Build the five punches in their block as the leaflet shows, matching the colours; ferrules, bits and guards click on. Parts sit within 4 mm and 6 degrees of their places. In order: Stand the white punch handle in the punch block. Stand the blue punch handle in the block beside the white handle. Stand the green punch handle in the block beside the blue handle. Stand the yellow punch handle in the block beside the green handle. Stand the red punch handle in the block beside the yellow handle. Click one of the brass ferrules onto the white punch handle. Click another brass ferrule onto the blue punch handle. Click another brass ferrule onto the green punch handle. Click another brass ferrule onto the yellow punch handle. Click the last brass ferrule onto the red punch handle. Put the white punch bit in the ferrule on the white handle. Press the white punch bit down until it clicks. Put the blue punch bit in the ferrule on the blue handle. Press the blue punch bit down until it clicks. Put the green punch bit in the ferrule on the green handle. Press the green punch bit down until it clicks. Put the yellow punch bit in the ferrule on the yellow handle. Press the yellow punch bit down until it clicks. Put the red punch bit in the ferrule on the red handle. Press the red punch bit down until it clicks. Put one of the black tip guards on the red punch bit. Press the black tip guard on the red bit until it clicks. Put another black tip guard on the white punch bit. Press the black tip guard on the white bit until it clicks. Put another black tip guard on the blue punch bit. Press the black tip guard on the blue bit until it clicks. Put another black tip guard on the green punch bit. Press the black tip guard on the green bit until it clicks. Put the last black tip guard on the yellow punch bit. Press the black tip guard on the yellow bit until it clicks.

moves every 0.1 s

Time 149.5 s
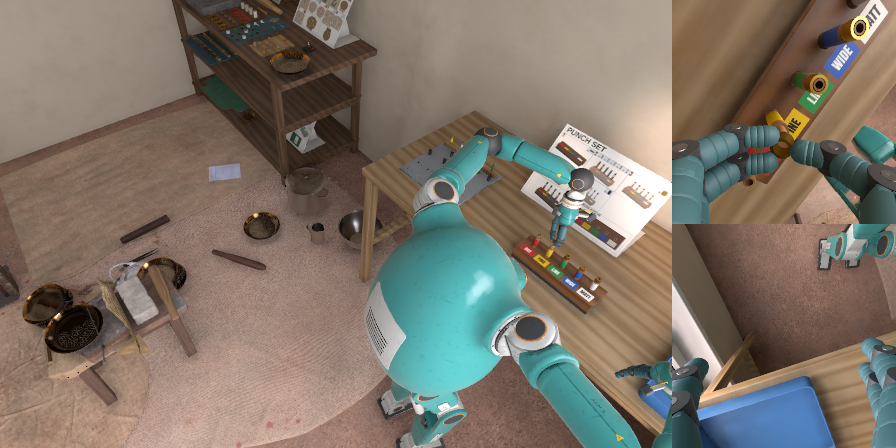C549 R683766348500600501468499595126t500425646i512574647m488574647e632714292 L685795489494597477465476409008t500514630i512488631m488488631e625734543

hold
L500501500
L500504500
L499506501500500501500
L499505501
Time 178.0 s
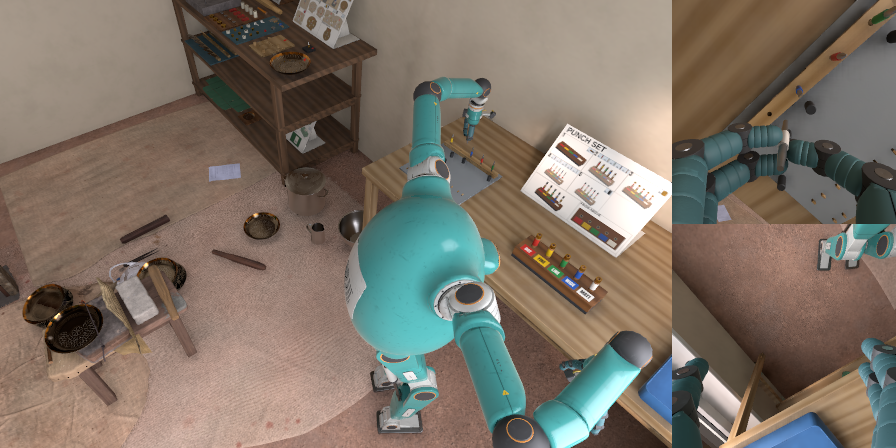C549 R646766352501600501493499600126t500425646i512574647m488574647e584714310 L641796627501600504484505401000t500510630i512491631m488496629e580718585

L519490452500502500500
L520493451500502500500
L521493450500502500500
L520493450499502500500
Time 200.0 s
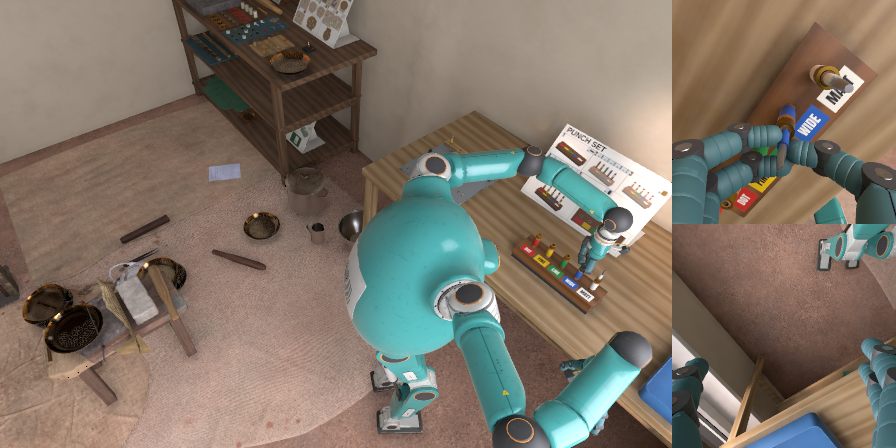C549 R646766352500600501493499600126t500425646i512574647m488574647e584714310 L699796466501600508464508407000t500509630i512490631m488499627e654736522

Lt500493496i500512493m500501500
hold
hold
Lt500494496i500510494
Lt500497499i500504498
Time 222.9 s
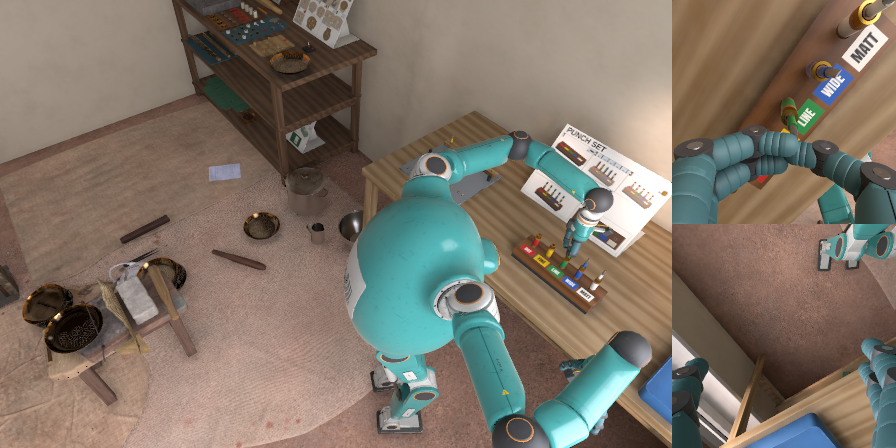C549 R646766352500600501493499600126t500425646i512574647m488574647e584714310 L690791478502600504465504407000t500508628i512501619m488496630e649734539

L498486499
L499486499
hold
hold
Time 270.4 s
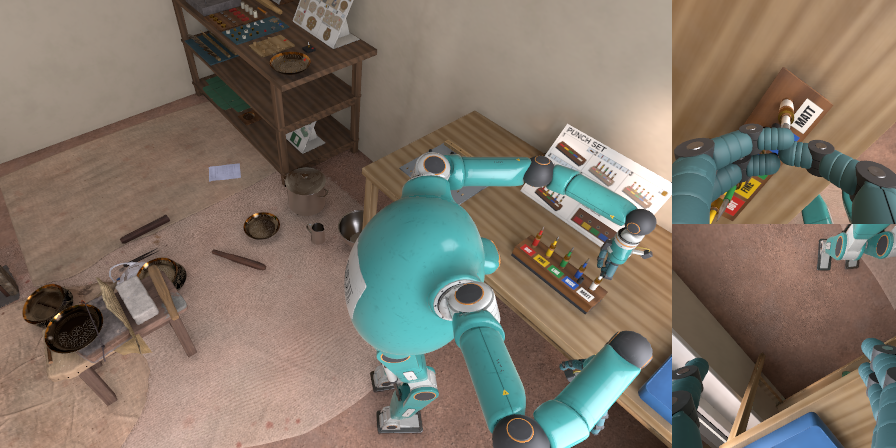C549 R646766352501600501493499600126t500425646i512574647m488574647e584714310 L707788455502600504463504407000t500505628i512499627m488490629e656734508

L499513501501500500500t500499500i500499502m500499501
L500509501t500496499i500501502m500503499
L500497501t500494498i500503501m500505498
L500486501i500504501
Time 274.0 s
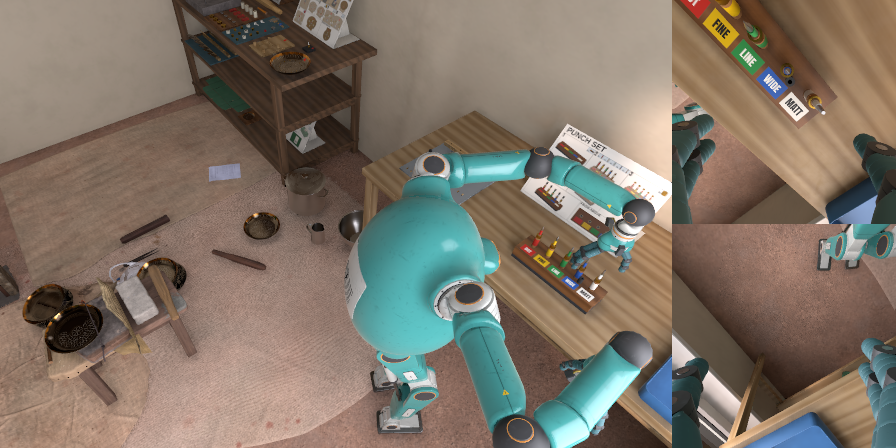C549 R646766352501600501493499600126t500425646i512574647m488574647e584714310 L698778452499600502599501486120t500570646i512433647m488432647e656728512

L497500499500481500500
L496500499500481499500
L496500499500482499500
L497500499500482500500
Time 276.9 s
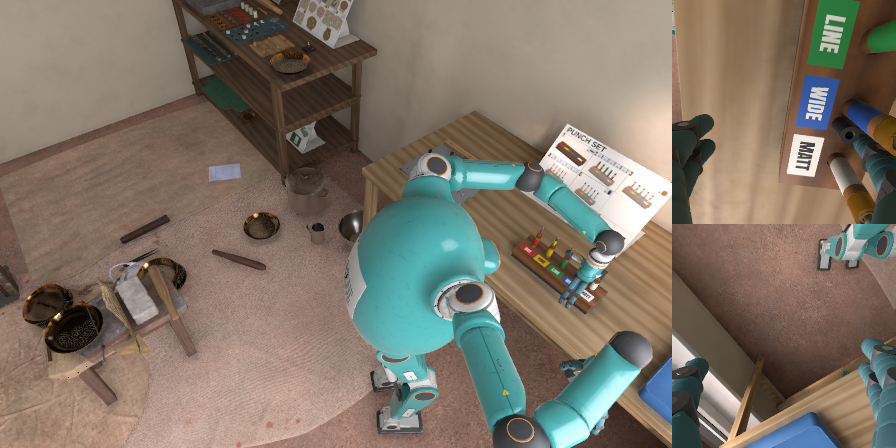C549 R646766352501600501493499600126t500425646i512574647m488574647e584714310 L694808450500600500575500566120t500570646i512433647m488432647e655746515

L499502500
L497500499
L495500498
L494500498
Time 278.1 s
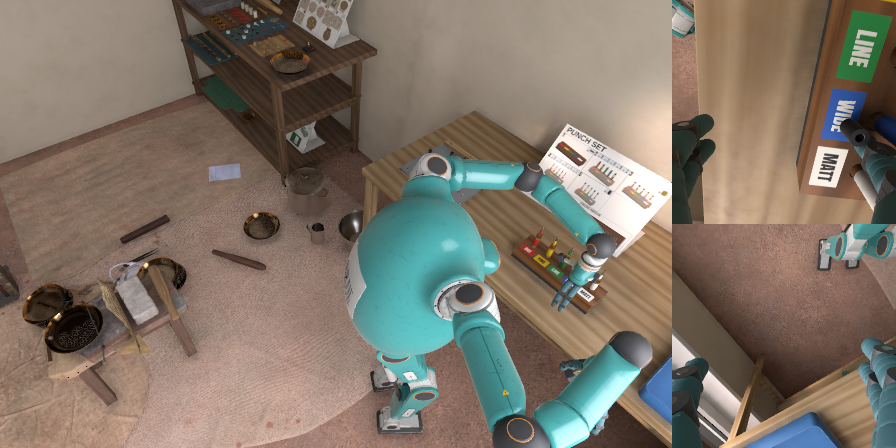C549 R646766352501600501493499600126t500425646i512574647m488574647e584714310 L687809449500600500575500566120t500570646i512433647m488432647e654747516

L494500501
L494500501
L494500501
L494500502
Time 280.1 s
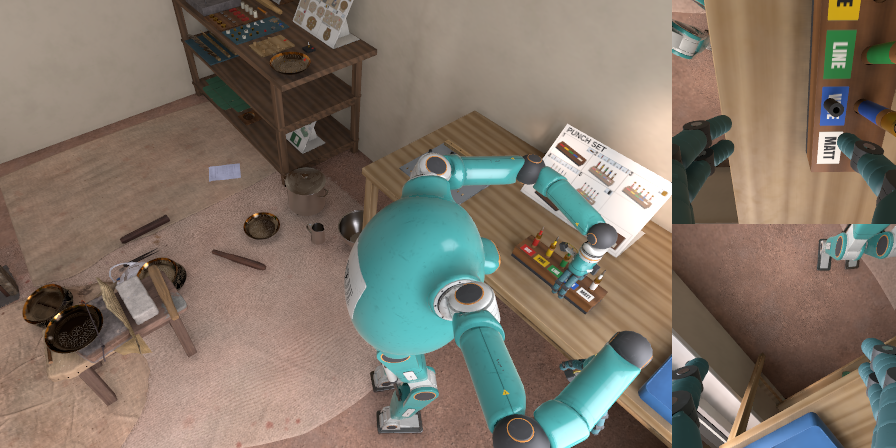C549 R646766352501600501493499600126t500425646i512574647m488574647e584714310 L684798449501600500586499551087t500555646i512450647m488451647e655741519

L501493502502513500500t500495499i500511496m500512494
L502497503503512500500t500493499i500511491m500512488
L502500502503512500500t500492499i500513485m500512486
L502500502503513500500t500491495i500511488m500511490
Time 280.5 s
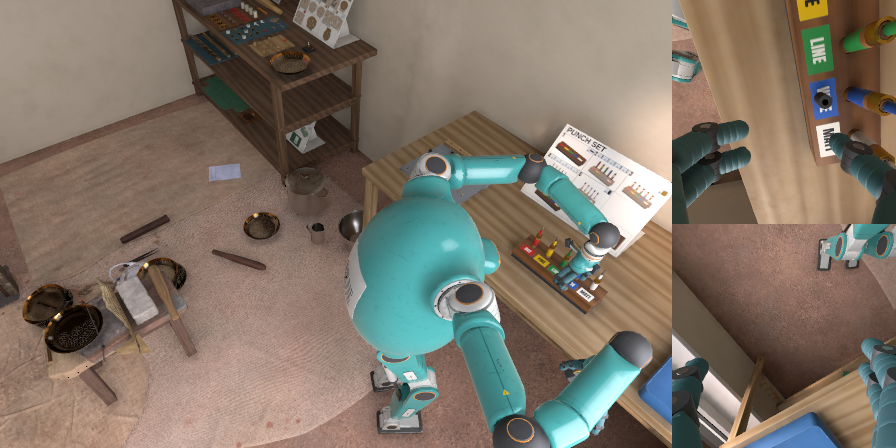C549 R646766352500600501493499600126t500425646i512574647m488574647e584714310 L685797450501600504594498534062t500546645i512466635m488468633e655739518

L502500503503513499500t500491492i500510493m500511495
L502500503503512499500t500490488i500510497m500510498
L502501503503512500500t500489489i500511499m500505500
L502501503503512500500t500490493i500505500m500505500
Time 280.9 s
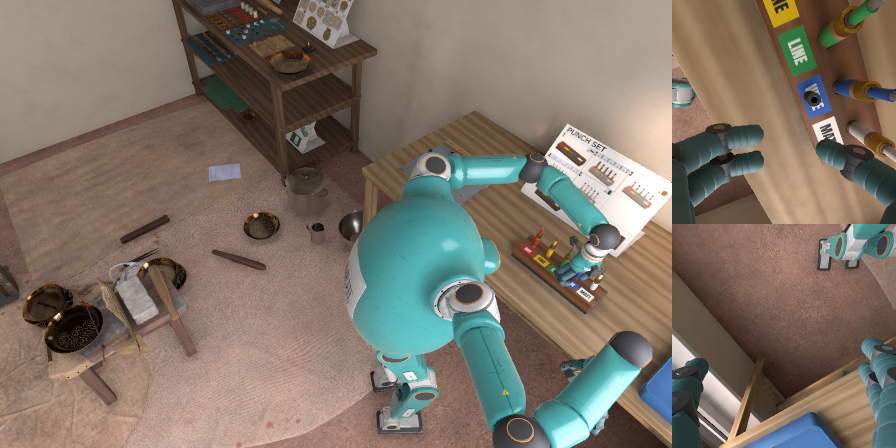C549 R646766352501600501493499600126t500425646i512574647m488574647e584714310 L686797452503600508599496515037t500532631i512478631m488477631e655738517

L502501503504512499500t500493497i500505500m500504500
L501500502504512499500t500494499
L501500502503513500500t500495500i500502500m500502500
L502500503503513500500t500497500m500501500
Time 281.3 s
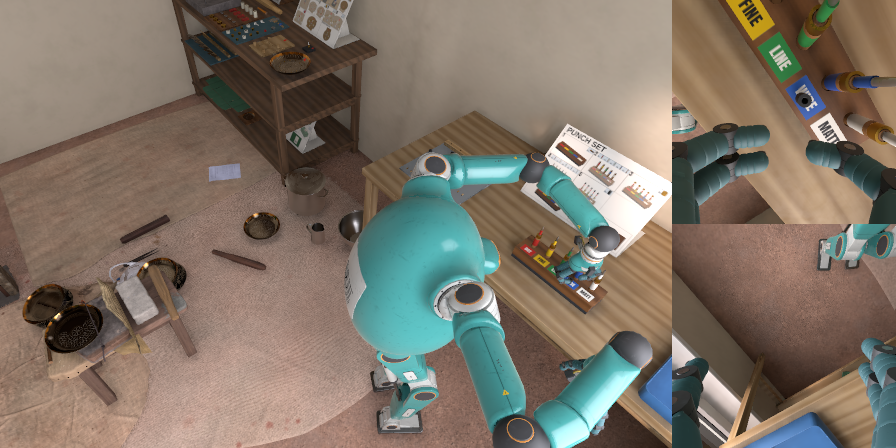C549 R646766352501600501493499600126t500425646i512574647m488574647e584714310 L686797453505599512600495498027t500525630i512481631m488481631e655737516

L502501503503512499500t500496499i500502499m500502499
L502501503503512499500t500497500i500501500m500501500
L502501503503512500500t500498499i500502499m500502499
L502500503503512500500t500495498i500504499m500504499
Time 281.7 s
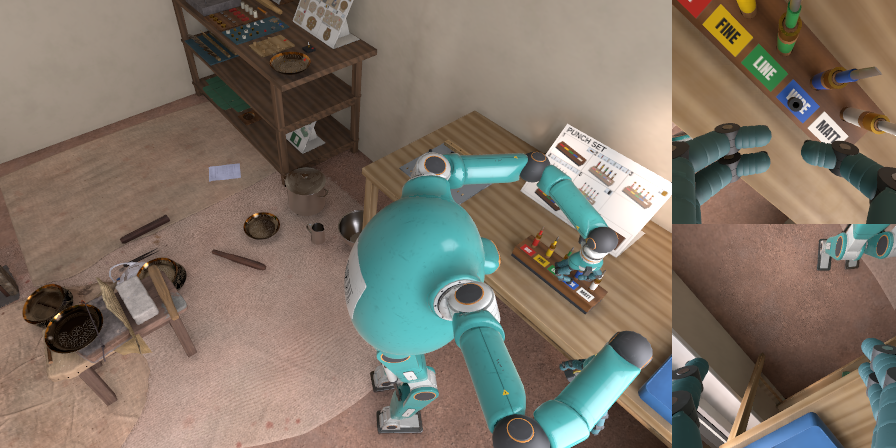C549 R646766352501600501493499600126t500425646i512574647m488574647e584714310 L687797454509598516598495479022t500522629i512482630m488482630e655736515

L502500503503512500500t500498500i500499500m500499500
L502500503503513499500m500498501
L502501503503513499500
L501501503503512500500
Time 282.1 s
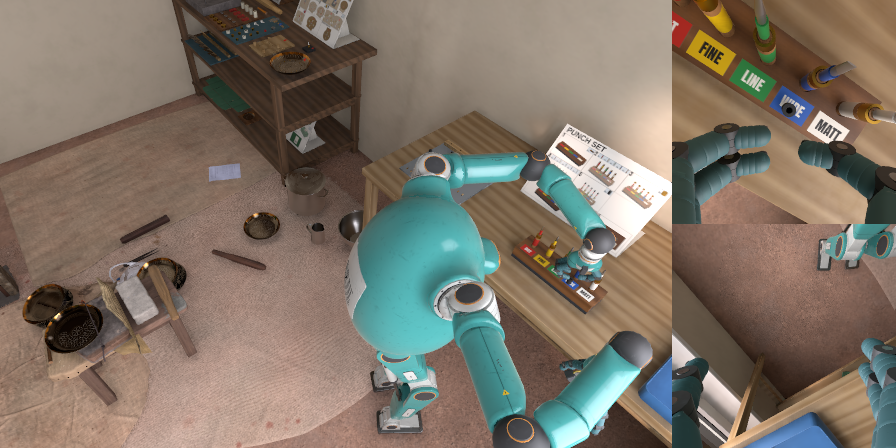C549 R646766352501600501493499600126t500425646i512574647m488574647e584714310 L688798456513597518591496458021t500520629i512482630m488482630e655735516

L502500503503512500500
L502500503503512499500
L502500503503512499500
L501501503503513500500
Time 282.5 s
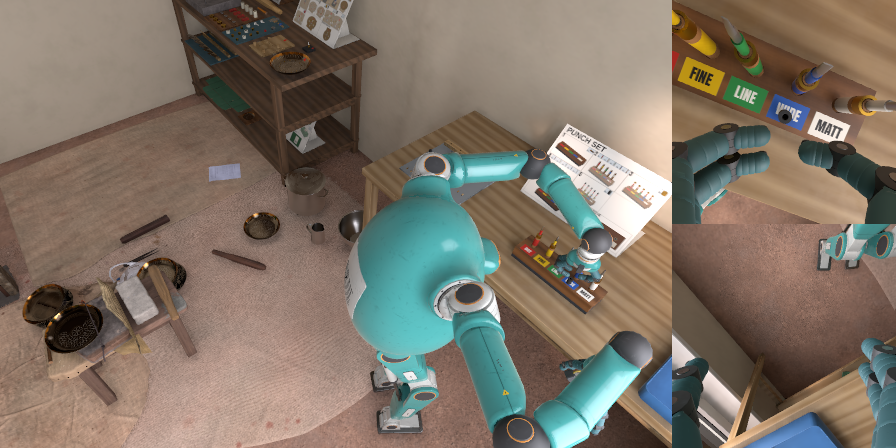C549 R646766352501600501493499600126t500425646i512574647m488574647e584714310 L689798457518596520581497441021t500520629i512482630m488482631e655734517

L502501503503513500500
L505503505503511500500
L508505507503509500500
L507505507502505500500
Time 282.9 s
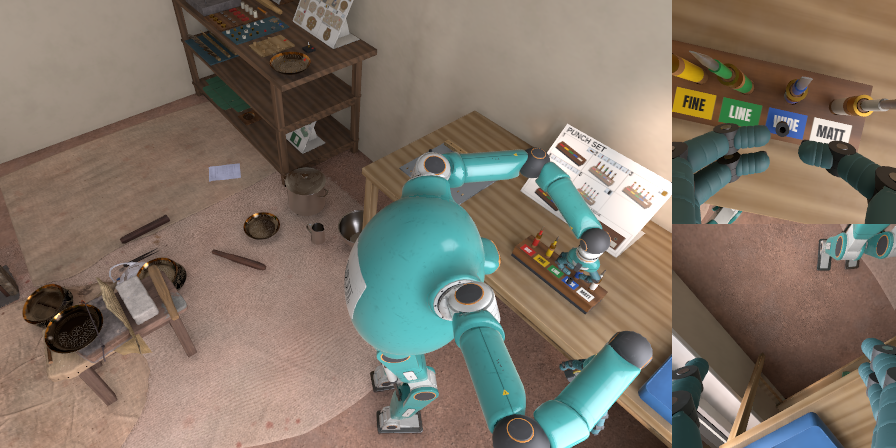C549 R646766352501600501493499600126t500425646i512574647m488574647e584714310 L692799460521596521571500429021t500520629i512482630m488482631e655734518

L505504505
L503502502
hold
hold
hold
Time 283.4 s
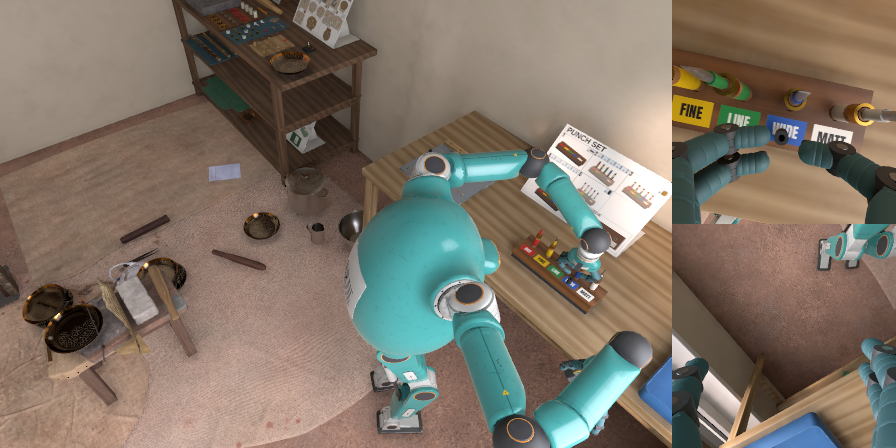C549 R646766352501600501493499600126t500425646i512574647m488574647e584714310 L693800461521595521571500429021t500520629i512482630m488482631e655734518

L500504500
L500510500499501500500
L500516500
L500518500
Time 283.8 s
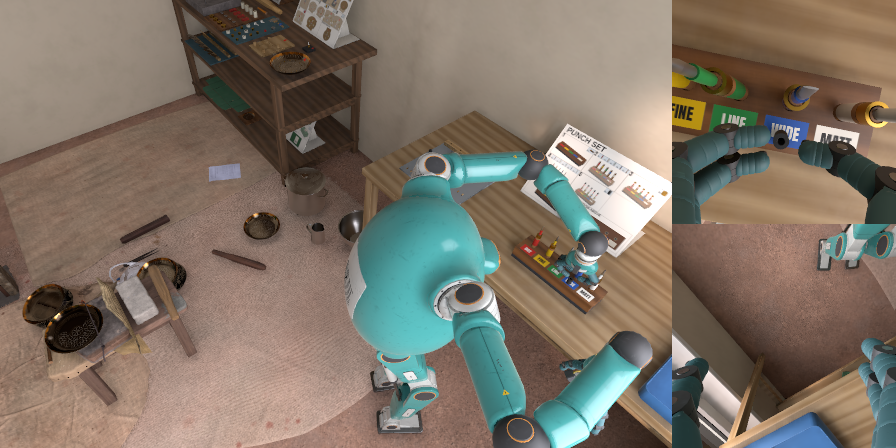C549 R646766352501600501493499600126t500425646i512574647m488574647e584714310 L693805460521596520570500428021t500520629i512482630m488482631e655736518

L500518500
L500515500
L500510500
L500506500
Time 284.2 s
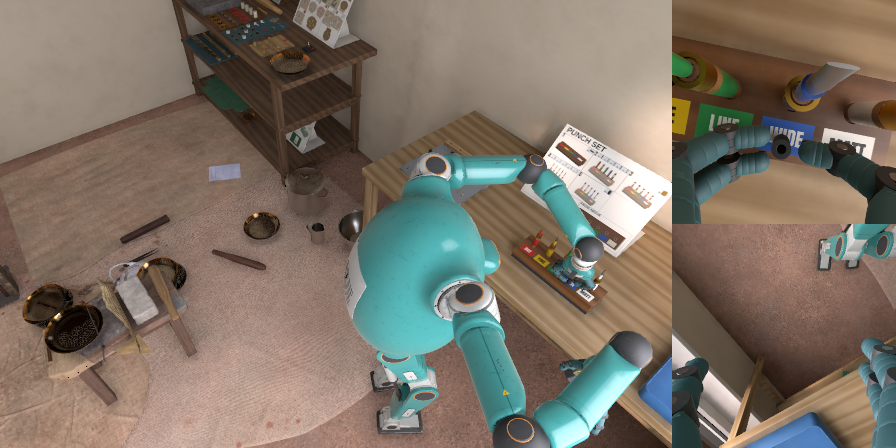C549 R646766352501600501493499600126t500425646i512574647m488574647e584714310 L693810460521596520570500428021t500520629i512482630m488482631e655740518

hold
hold
Lt500496500i500504500m500504500
Lt500495500m500505500
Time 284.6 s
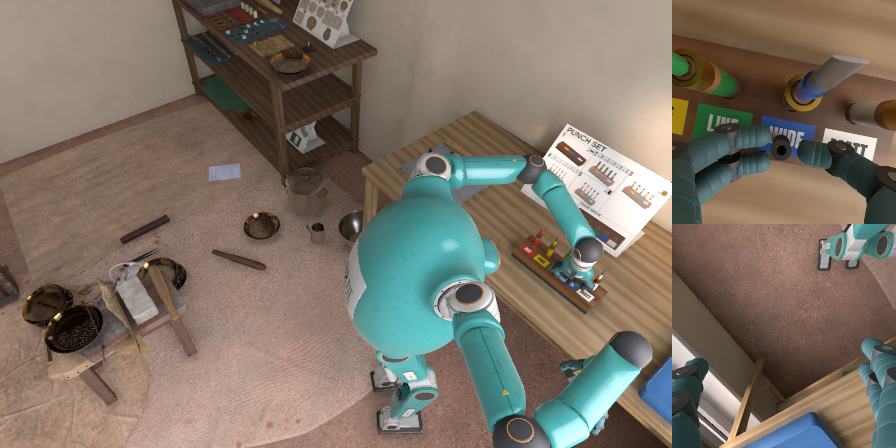C549 R646766352501600501493499600126t500425646i512574647m488574647e584714310 L693811460521596520570500428017t500518629i512483630m488483631e655740518

Lt500495500i500505500m500505500
Lt500497500i500505500m500505500
Lt500497500i500504500m500505500
Lt500497500i500505500m500505500
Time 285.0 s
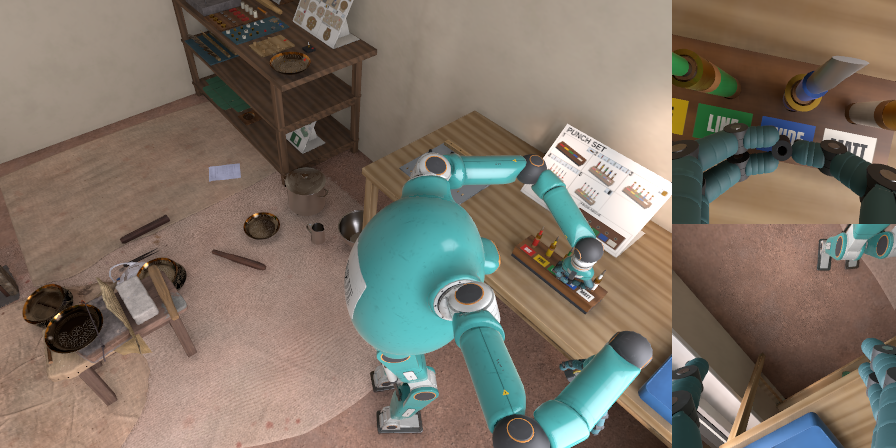C549 R646766352501600501493499600126t500425646i512574647m488574647e584714310 L693811460521596520570500428008t500514630i512488630m488489631e655740518

Lt500501500i500505500m500505500
Lt500500499i500501500m500501499
Lt500496497i500501498m500502497
Lt500493496i500503497m500504497
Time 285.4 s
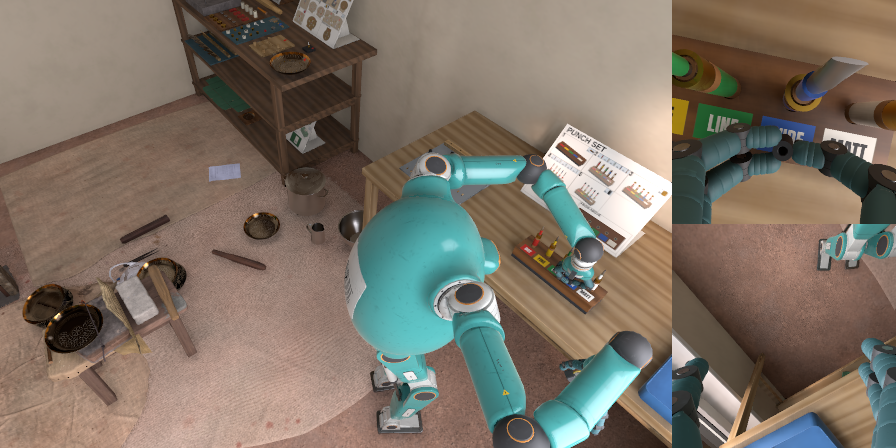C549 R646766352500600501493499600126t500425646i512574647m488574647e584714310 L693811460521596520570500428006t500513628i512490630m488491630e655740518

hold
L500497500t500494498i500505498m500505498
L500492500
L499487499t500494497i500505498m500506497
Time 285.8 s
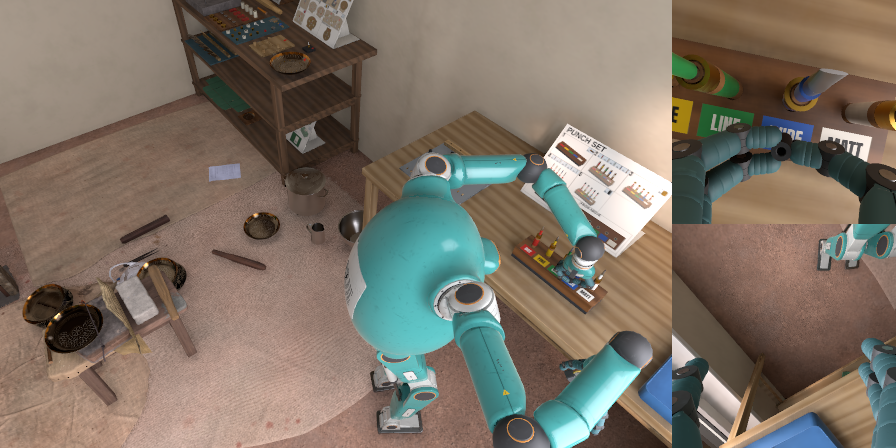C549 R646766352500600501493499600126t500425646i512574647m488574647e584714310 L693808460521596520570500428005t500512629i512490630m488491631e655739518

L496486498i500506498
L493486495
L493487494
L495492496
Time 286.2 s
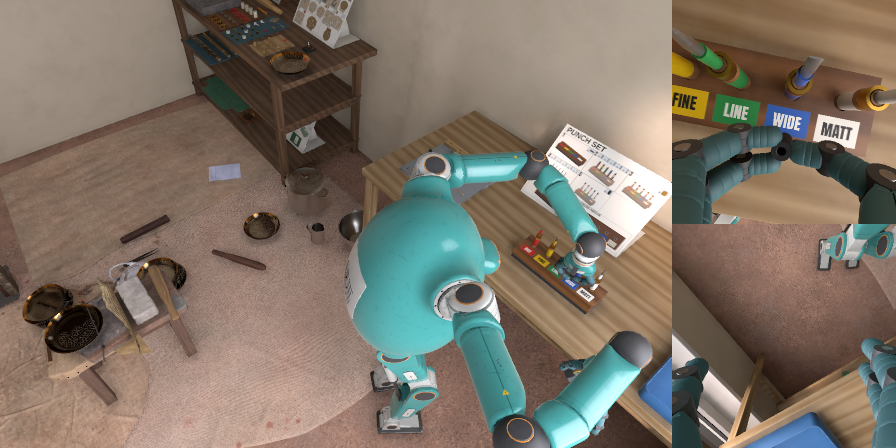C549 R646766352501600501493499600126t500425646i512574647m488574647e584714310 L690803459521596520570499428004t500512629i512490630m488491631e655736518

hold
hold
hold
L492497503499499501500
L482495508497498502500
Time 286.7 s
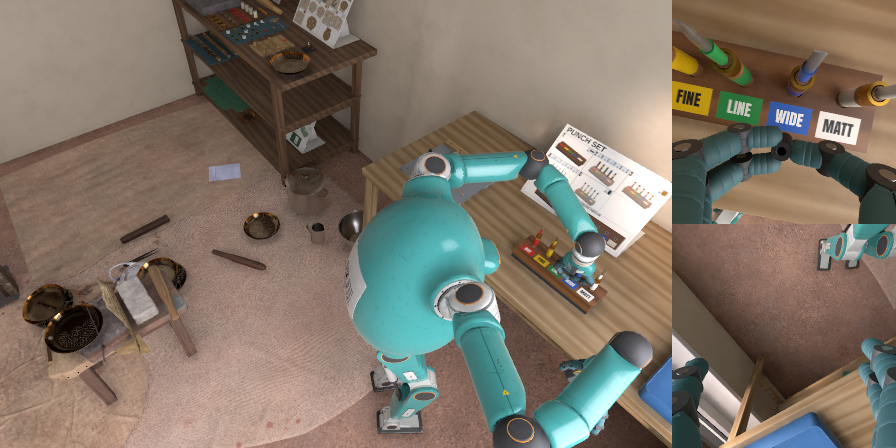C549 R646766352500600501493499600126t500425646i512574647m488574647e584714310 L689802459520596520570500429004t500512629i512490631m488491631e655735519

L475495519496497502500
L470497529495496503500
L469498537495496503500
L470500540496496504500
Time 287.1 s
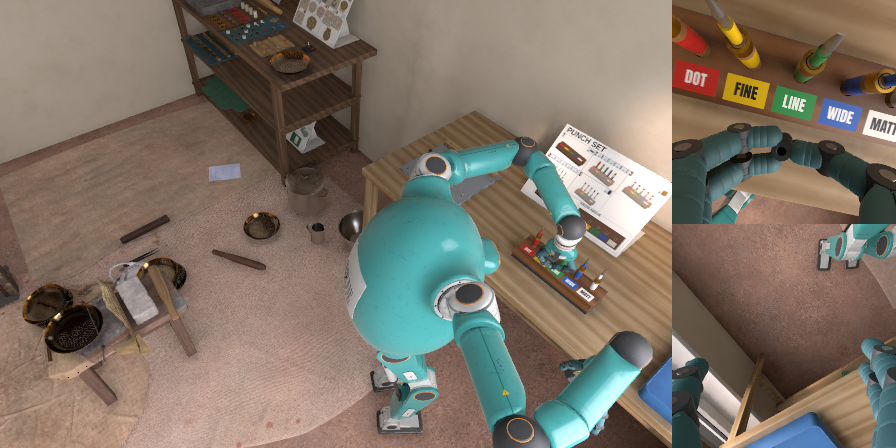C549 R646766352501600501493499600126t500425646i512574647m488574647e584714310 L676800471516598514574497433004t500512629i512490631m488491631e650735535

L470500541496496504500
L470500541496496503500
L470500541496496503500
L470501542496496504500
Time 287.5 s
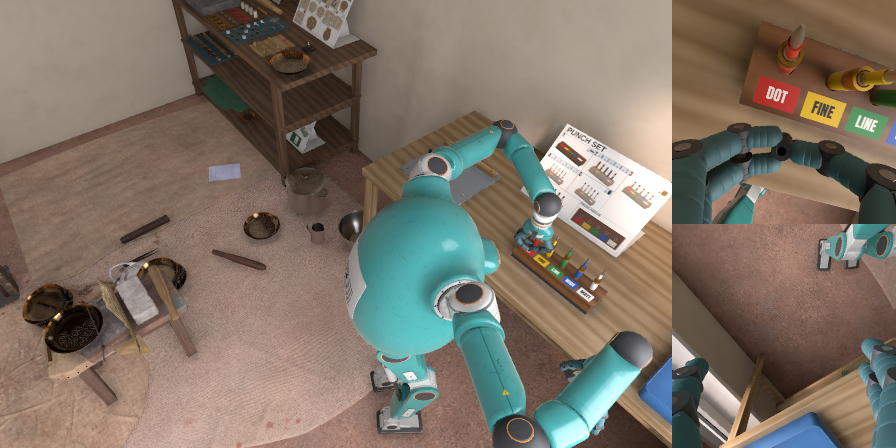C549 R646766352501600501493499600126t500425646i512574647m488574647e584714310 L663800489511599508578496438004t500512629i512490631m488491631e638734557

L472501542495496504500
L475502541493494505500
L484505536491492507500
L493508531489491508500
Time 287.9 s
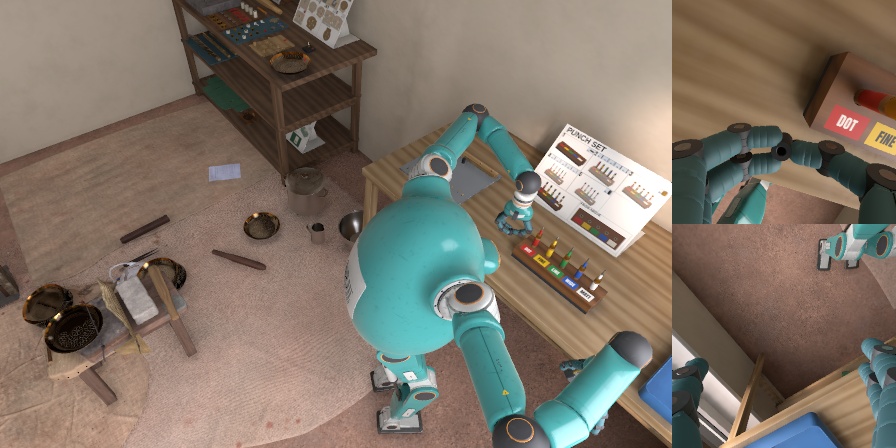C549 R646766352501600501493499600126t500425646i512574647m488574647e584714310 L653801505505600500583496444004t500512629i512490631m488491631e619732574

L500510526489491508500
L503510522489490508500t500494497i500506496
L505510520488490508500
L506510519488490508500
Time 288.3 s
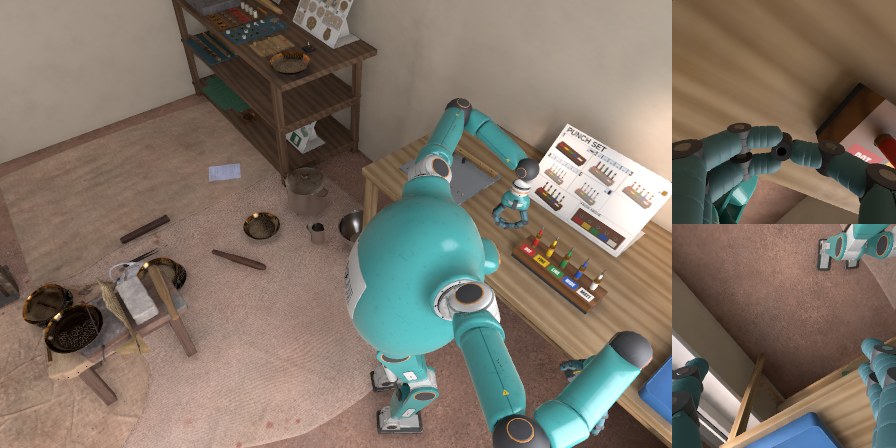C549 R646766352501600501493499600126t500425646i512574647m488574647e584714310 L653806516492598480591499459004t500512629i512490630m488491631e607731581

L506510519488490508500
L506511519488490507500
L506515519488490507500
L505519518489490507500e496508502
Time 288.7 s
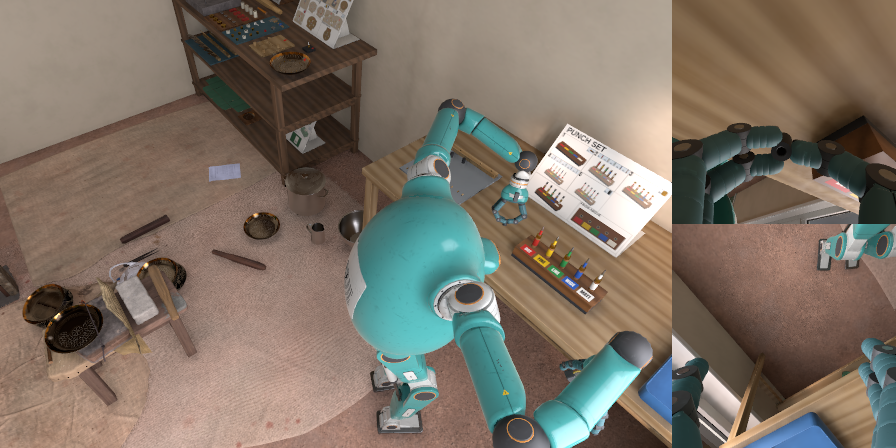C549 R646766352501600501493499600126t500425646i512574647m488574647e584714310 L656811524485591461596504473003t500512629i512490630m488493630e603734583

L503523512493493505500e501510500
L501525506497497502500m500503499e504512499
L500519501
L500511500
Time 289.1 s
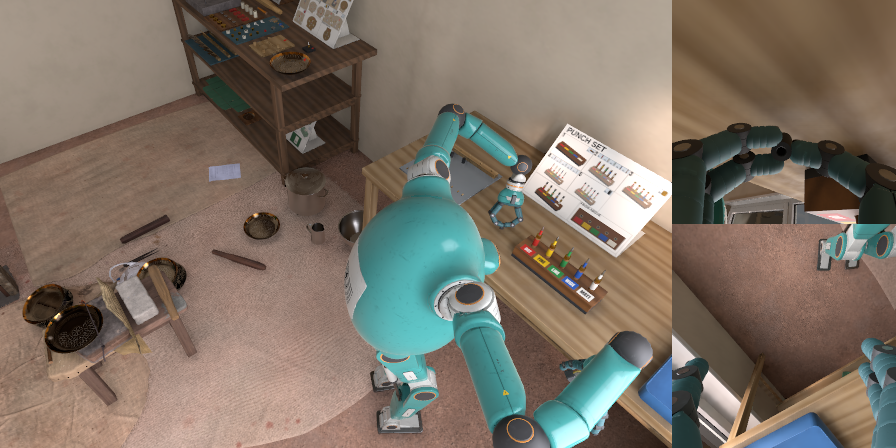C549 R646766352500600501493499600126t500425646i512574647m488574647e584714310 L657820527483587453598508479003t500512629i512490630m488493630e604738582

hold
hold
hold
L500501500
L500504500
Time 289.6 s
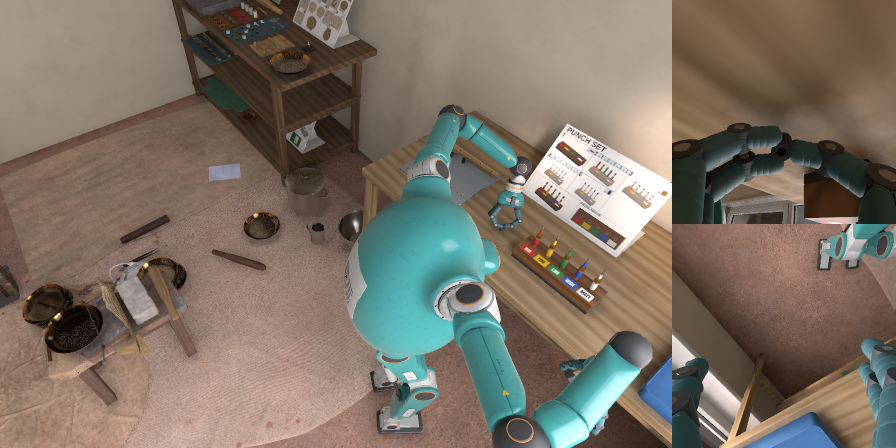C549 R646766352501600501493499600126t500425646i512574647m488574647e584714310 L657822527484587454598507479003t500512629i512490630m488493630e604739582

L499506500500500501500
L499506500
L500505500
L500500500
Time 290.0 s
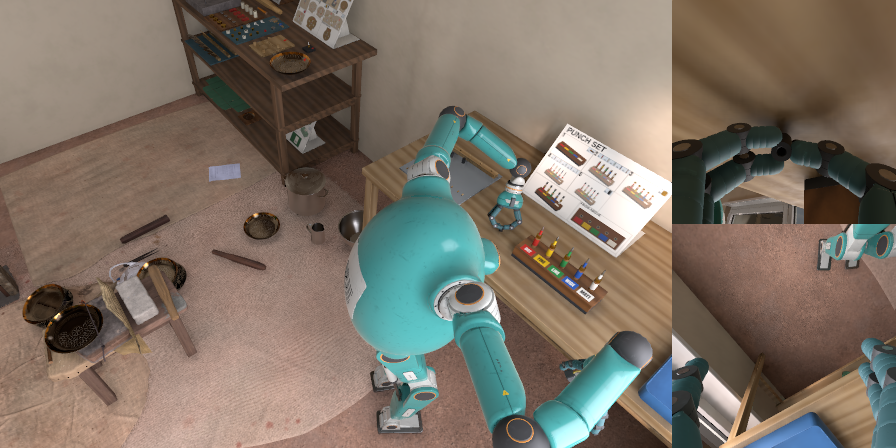C549 R646766352501600501493499600126t500425646i512574647m488574647e584714310 L657823527483587454598508479003t500512629i512490630m488493629e605740582

hold
hold
hold
hold
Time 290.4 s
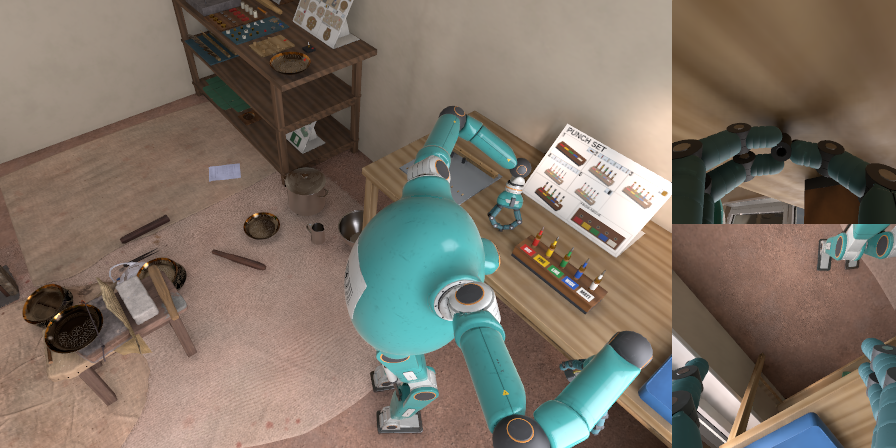C549 R646766352500600501493499600126t500425646i512574647m488574647e584714310 L657823527483587454598508479003t500512629i512490630m488493630e605740582

Li500507496m500502500
Lt500496498i500506497
Lt500499499i500502499m500501500
Lt500501500i500499500m500499500
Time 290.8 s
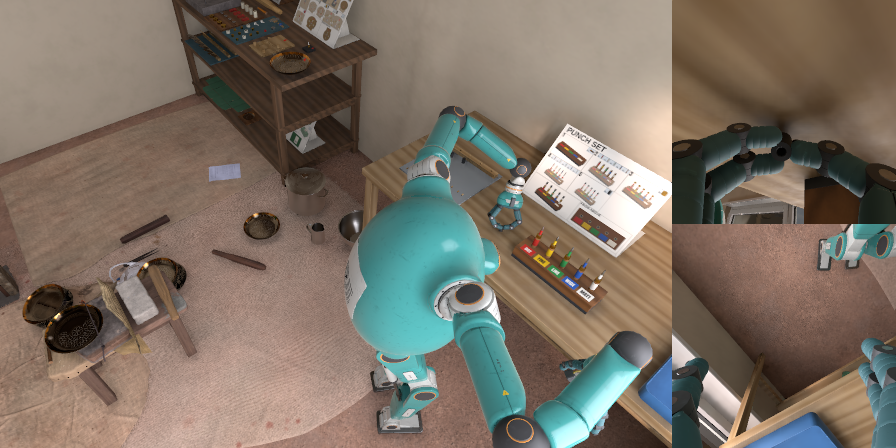C549 R646766352501600501493499600126t500425646i512574647m488574647e584714310 L657823527483587454598508479003t500512629i512490630m488493630e605740582

Lt500502500i500498500m500498500
Lt500503500i500496500m500496500
Lt500504500i500495500m500495500
Lt500508500i500490500m500487500
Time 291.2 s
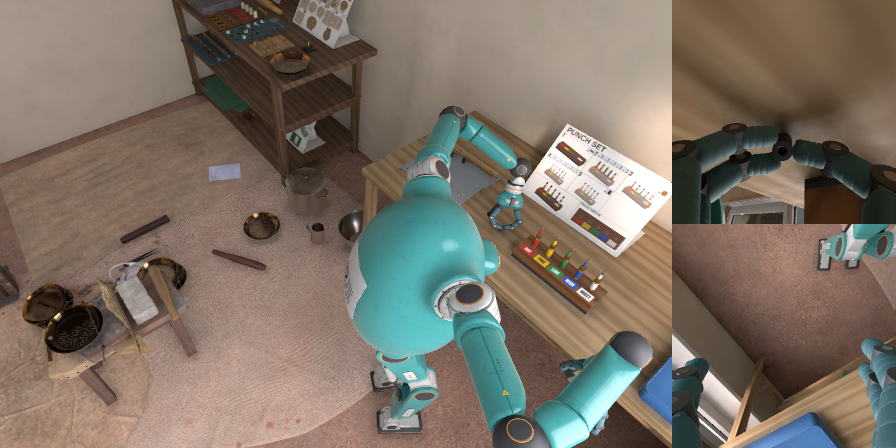C549 R646766352501600501493499600126t500425646i512574647m488574647e584714310 L657823527483587454598508479011t500516629i512486630m488489630e605740582

Lt500506500i500493500m500490500
hold
hold
hold
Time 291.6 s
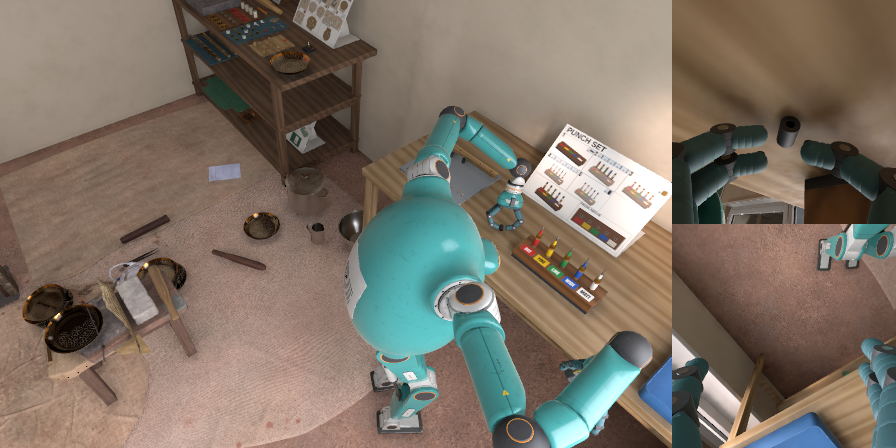C549 R646766352501600501493499600126t500425646i512574647m488574647e584714310 L657823527483587454598508479025t500521629i512480630m488480630e605740582

hold
L500499500
L500495500
L500491500501500499500
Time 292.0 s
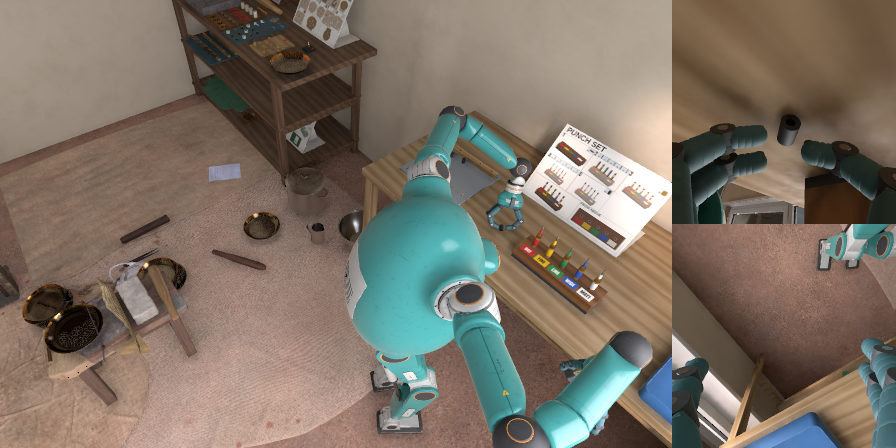C549 R646766352501600501493499600126t500425646i512574647m488574647e584714310 L657823527483587454597508479025t500522629i512480630m488480630e604740582

L500490500507499497500
L500492501514498495500
L500493501517498495500
L501492502518499495500
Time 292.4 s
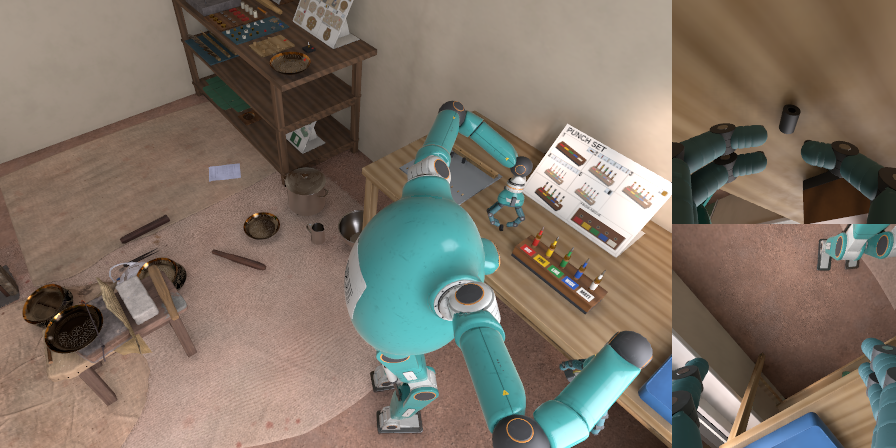C549 R646766352501600501493499600126t500425646i512574647m488574647e584714310 L657819528489593466598505482025t500522629i512480630m488480630e604735582

L500493502518499495500
L500494501517498494500
L500494500514498495500
L500495501511499496500
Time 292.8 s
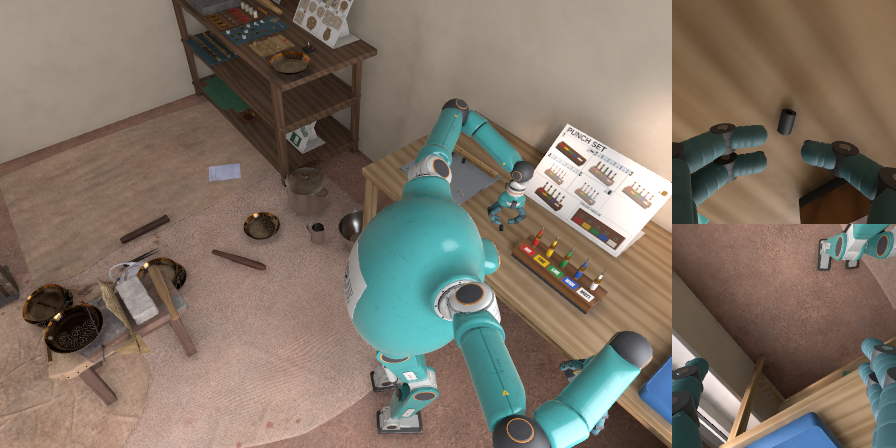C549 R646766352500600501493499600126t500425646i512574647m488574647e584714310 L657816529499600493599500485025t500522629i512480630m488480630e606732581

L500498501507500498500
hold
hold
hold
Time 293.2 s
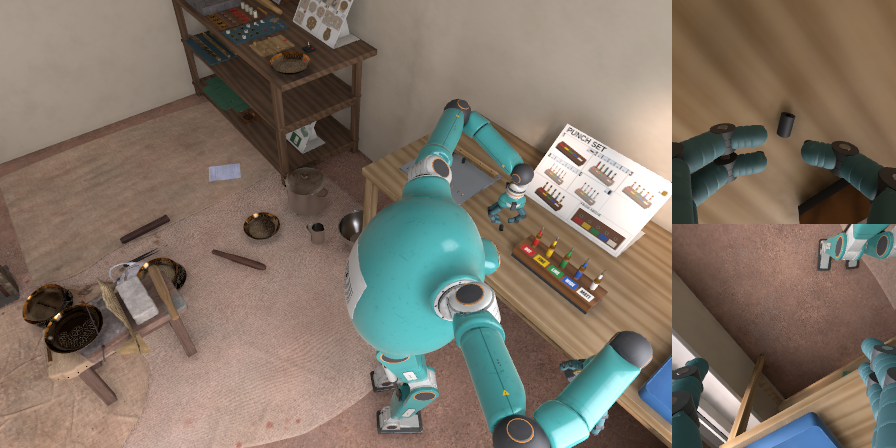C549 R646766352500600501493499600126t500425646i512574647m488574647e584714310 L657816529501600500599499485025t500522629i512480630m488480630e607732581

L500500499500515500500
L500500500500531500500
L500500500500543501500
L500500500501550500500e502497499
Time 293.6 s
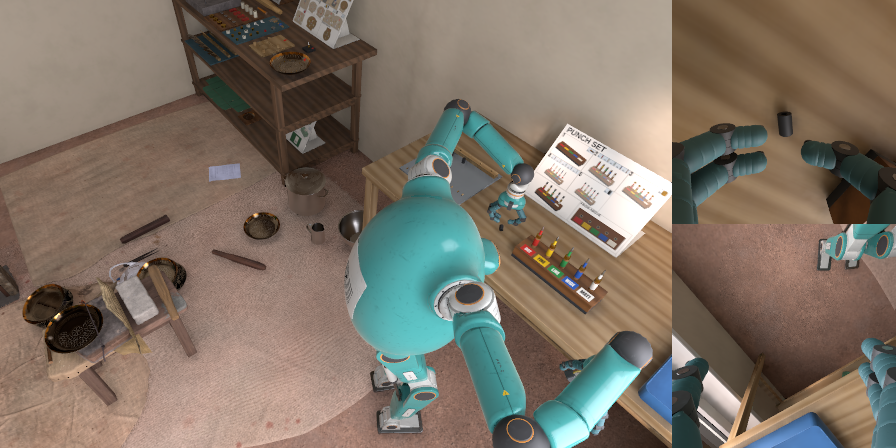C549 R646766352501600501493499600126t500425646i512574647m488574647e584714310 L657816529500600499590499455025t500522629i512480630m488480630e608733581

L500500500501553500500
L500500500500553500500
L500500500500553500500
L500500500501554500500
